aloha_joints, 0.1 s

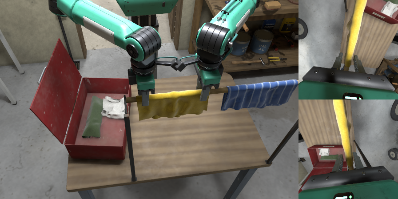R joints 106 13 -102 54 -74 92 -51, 757 -101 464, 1 0 -100, 100 0 1, 33. L joints 101 10 -91 50 97 -97 -51, 763 83 464, 0 0 -100, -100 1 0, 36. Torso joints 810. Base. Camera 1287 -159 1091, -63 9 -77, 14 99 0
[1.761, 0.182, -1.590, 0.870, 1.699, -1.698, -0.882, 0.32, 1.845, 0.226, -1.773, 0.937, -1.286, 1.612, -0.884, 0.30, 0.810, 0.000, 0.000, 0.000]

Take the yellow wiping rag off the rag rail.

[1.761, 0.181, -1.590, 0.868, 1.699, -1.699, -0.884, 0.30, 1.843, 0.223, -1.772, 0.932, -1.284, 1.615, -0.886, 0.28, 0.810, 0.000, 0.000, 0.000]
